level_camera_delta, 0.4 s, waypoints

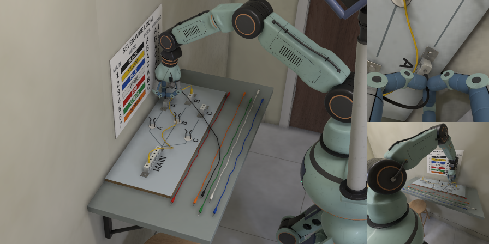R -50 1195 1719, -11 99 4, -94 -12 33, 3, tips 0 -10 132, 6 4 131, -8 7 133. Base. Camera 1254, 1 61 79, 100 -2 0

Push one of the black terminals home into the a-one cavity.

R499503499500500500497t500507496i493495495m509492493
